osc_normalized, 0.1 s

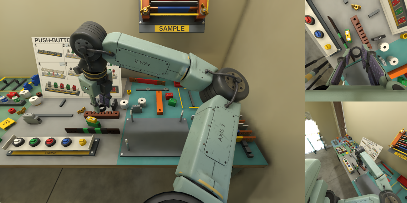R 490 344 128, 3 21 -98, 99 -12 0, 30. Base. Camera 233 31 485, 67 27 -69, 38 -93 0

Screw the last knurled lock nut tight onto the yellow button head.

[-0.157, 0.029, -0.018, -0.002, -0.001, 0.183, 0.66, 0.000, 0.000, 0.000]
